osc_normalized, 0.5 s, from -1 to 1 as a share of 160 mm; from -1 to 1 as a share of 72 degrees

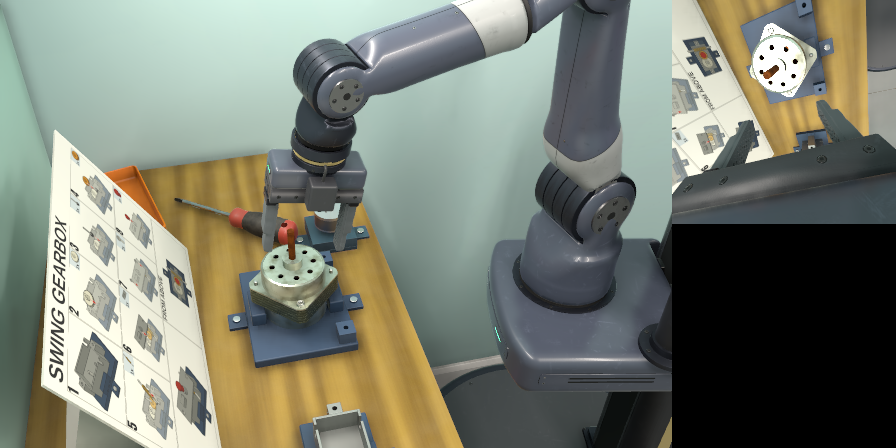R 468 174 184, 17 3 -98, -96 -21 -18, 81. Base. Camera 417 885 791, 1 -77 -63, -100 0 -1

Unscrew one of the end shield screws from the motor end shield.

[0.044, 0.055, -0.428, -0.026, 0.109, 0.008, 0.53, 0.000, 0.000, 0.000]
